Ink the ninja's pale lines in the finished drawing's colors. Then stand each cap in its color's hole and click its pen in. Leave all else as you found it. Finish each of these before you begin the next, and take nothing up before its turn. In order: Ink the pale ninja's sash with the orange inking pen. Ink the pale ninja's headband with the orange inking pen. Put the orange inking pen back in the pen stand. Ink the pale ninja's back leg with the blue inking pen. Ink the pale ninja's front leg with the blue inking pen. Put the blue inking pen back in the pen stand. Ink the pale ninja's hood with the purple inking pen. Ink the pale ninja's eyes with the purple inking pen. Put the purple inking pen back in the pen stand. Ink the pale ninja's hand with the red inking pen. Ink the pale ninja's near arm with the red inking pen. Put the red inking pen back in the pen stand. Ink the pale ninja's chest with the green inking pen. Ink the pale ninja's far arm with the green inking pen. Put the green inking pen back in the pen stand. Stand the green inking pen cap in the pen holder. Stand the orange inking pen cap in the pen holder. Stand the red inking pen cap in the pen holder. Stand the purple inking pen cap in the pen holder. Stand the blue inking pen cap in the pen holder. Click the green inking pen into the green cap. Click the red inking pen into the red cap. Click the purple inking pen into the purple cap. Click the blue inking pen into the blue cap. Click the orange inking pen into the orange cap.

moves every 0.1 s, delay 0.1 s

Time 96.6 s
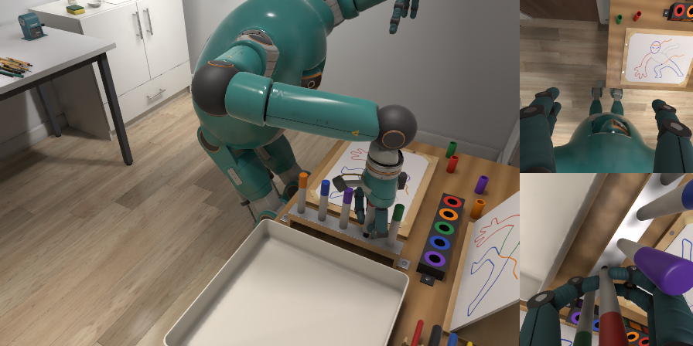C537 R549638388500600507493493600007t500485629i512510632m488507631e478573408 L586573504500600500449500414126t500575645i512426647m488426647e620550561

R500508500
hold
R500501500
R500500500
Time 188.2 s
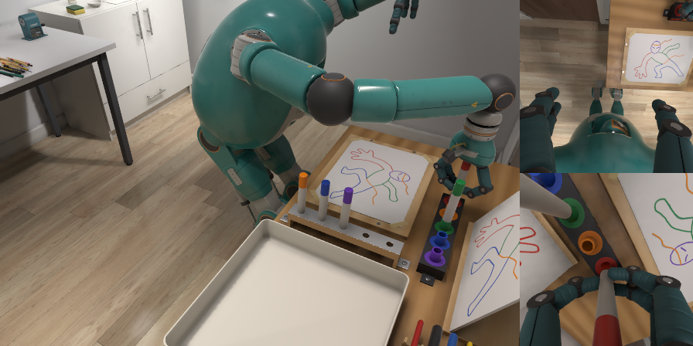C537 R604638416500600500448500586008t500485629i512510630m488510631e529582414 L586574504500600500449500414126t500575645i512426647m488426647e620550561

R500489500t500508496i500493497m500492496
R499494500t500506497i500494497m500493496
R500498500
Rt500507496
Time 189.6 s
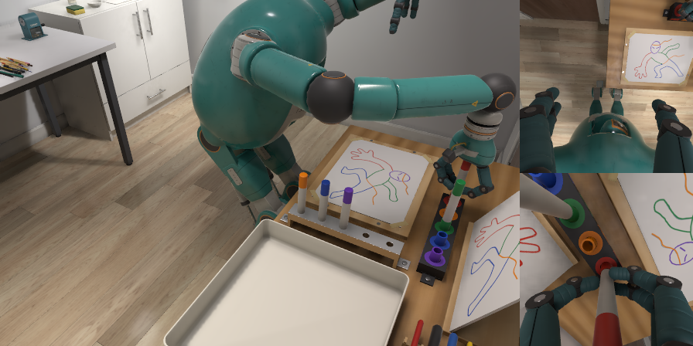C537 R604638416500600500448500586011t500483630i512511631m488512632e529581414 L586573504500600500449500414126t500575645i512426647m488426647e620549561

R500495500t500498500i500507500m500506499
R500489500
R500479500
R500470500
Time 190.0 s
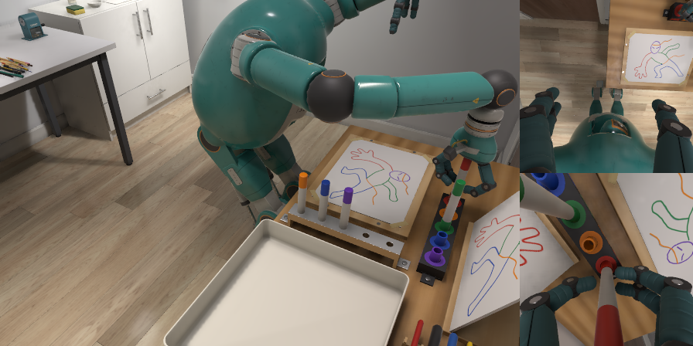C537 R604636416500600500448500586023t500479630i512519631m488519631e529580414 L586573504500600500449500414126t500575645i512426647m488426647e620549561

R500462500
R500458500e503480506
R500456500500501501500e504477508
R496459498500503501500
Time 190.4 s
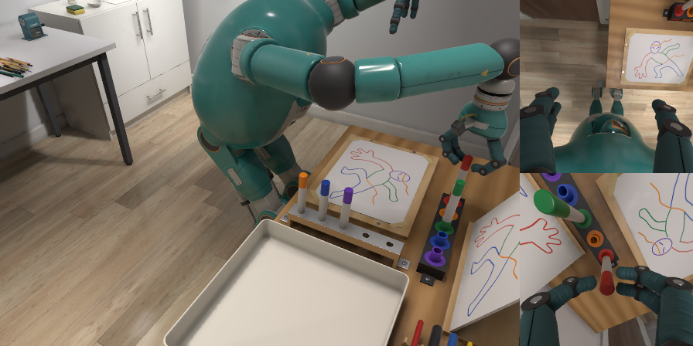C537 R604622416500600500449500586023t500479630i512520631m488520631e530573415 L586573504500600500449500414126t500575645i512426647m488426647e620549561

R481474493500507500500
R463491487500511500500
R453501483500512500500
R451504483500512500500
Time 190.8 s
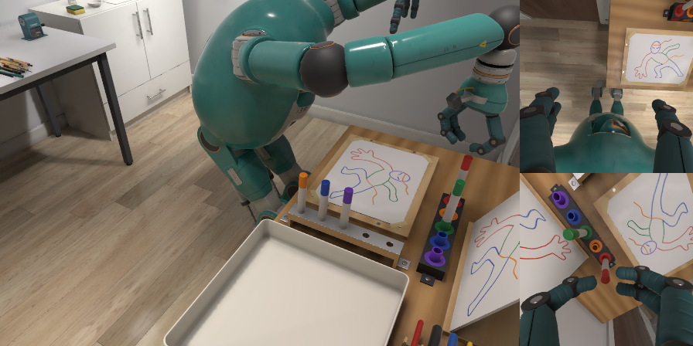C537 R598608414500600500455500589023t500479630i512520631m488520631e523568413 L587573504500600500449500414126t500575645i512426647m488426647e620550561

R451505483500512501500
R452505483500512501500
R452505483500512500500e451498495
R451505483500512500500e451496499
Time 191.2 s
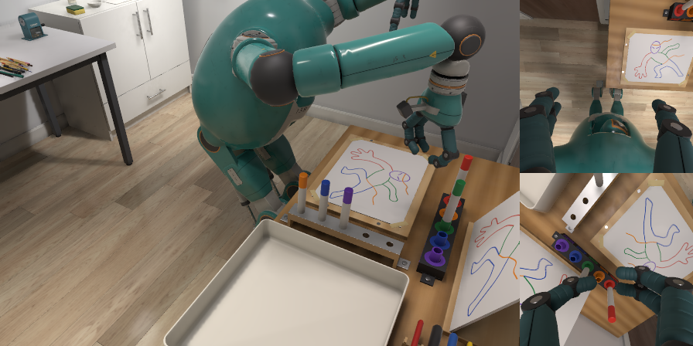C537 R574610406500600500475500597023t500479630i512520631m488520631e501569408 L586573504500600500449500414126t500575645i512426647m488426647e620550561

R451505482500512501500e452498502
R453505483500512501500e455499505
R458503485500510501500
R464503487500509500500
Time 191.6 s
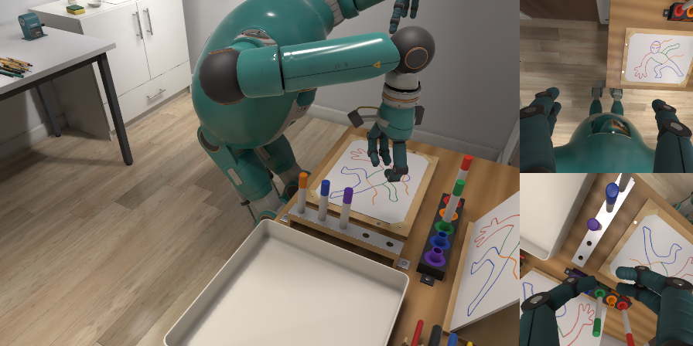C537 R552613399500600499493501600023t500479630i512520631m488520631e479568409 L586573504500600500449500414126t500575645i512426647m488426647e620549561

R474502491500507500500
R482502494500504501500
R490501496500502501500
R494501498
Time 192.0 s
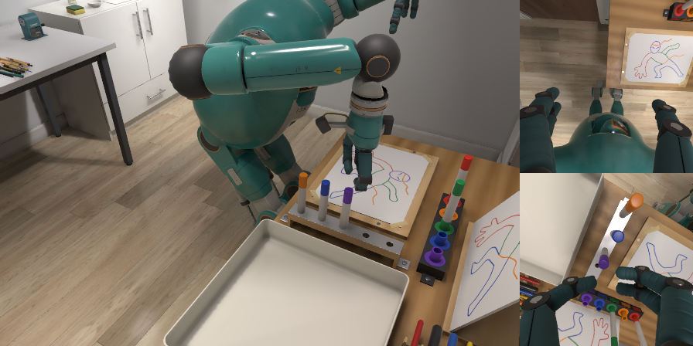C537 R540614395500600499504501600023t500479630i512520631m488520631e468567412 L586573504500600500449500414126t500575645i512426647m488426647e620549561

R497501499500501500500
R498500499
hold
hold
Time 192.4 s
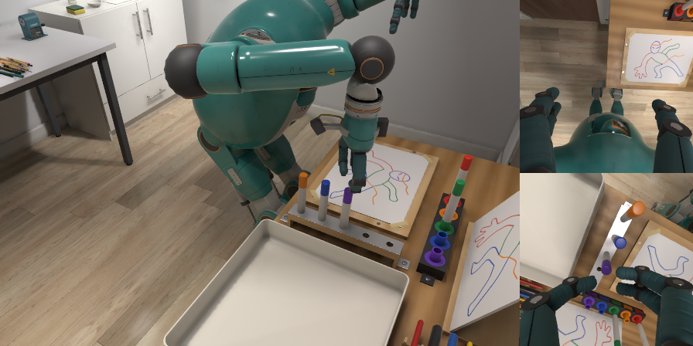C537 R538614394500600500505500600023t500479630i512520631m488520631e466567412 L586573504500600500449500414126t500575645i512426647m488426647e620549561

hold
R500505500
R500510500
R500519500
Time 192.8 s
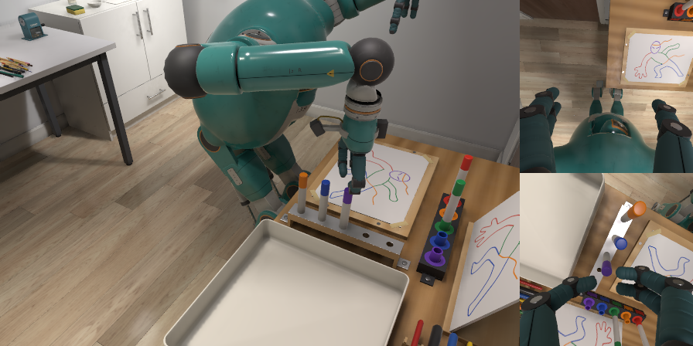C537 R538615394500600500505500600023t500479630i512520631m488520631e466567413 L586573504500600500449500414126t500575645i512426647m488426647e620549561

R500527500
R500534500
R500537500
R500535500
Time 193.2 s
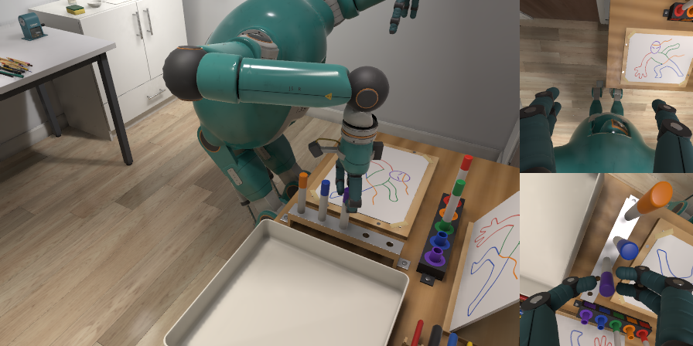C537 R538626394499600500505500600023t500479630i512520631m488520631e466568412 L586573504500600500449500414126t500575645i512426647m488426647e620549561

R500529500
R500521500
R500514500t500506500i500495500m500496500
R500510500t500507500m500495500
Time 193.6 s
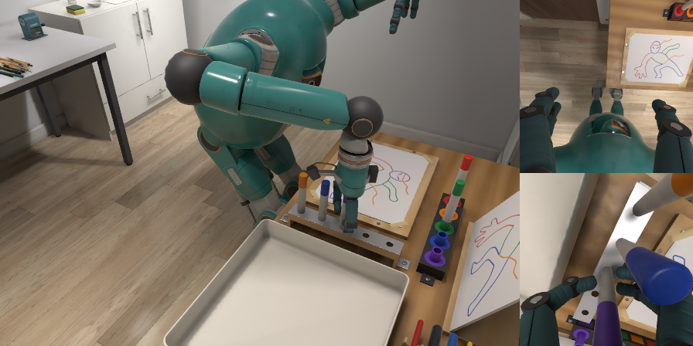C537 R538639394500600500505500600023t500479630i512520631m488520631e466569412 L586573504500600500449500414126t500575645i512426647m488426647e620549561

R500507500i500494500m500495500
Rt500504500i500494500m500495500
Rt500498500i500494500m500495500
Ri500494500m500495500
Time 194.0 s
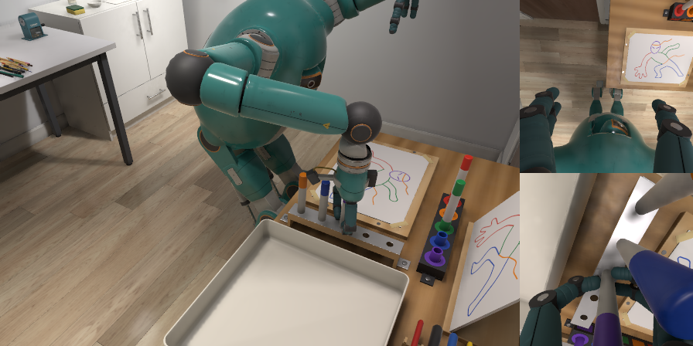C537 R538641394500600499505501600012t500485630i512514631m488515631e467570412 L586573504500600500449500414126t500575645i512426647m488426647e620549561

Ri500497499m500495500
Ri500500499m500495500
Rt500501499i500498498m500499499
Rt500505498i500495498m500497498
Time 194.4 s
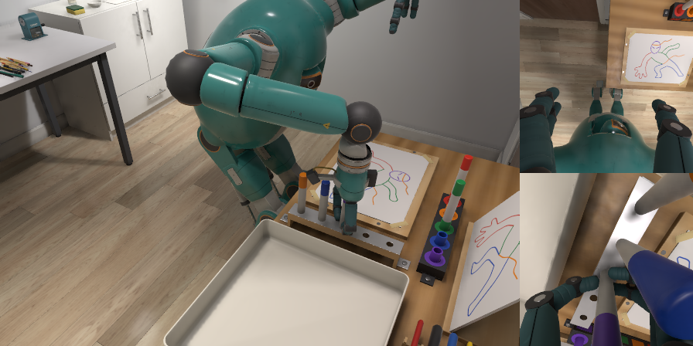C537 R538641394500600499505501600010t500483630i512510631m488510631e467570412 L586573504500600500449500414126t500575645i512426647m488426647e620549561

Rt500509495i500492496m500495496
Rt500510494i500491495m500493495
Rt500509495
hold
R499498499
R499491499
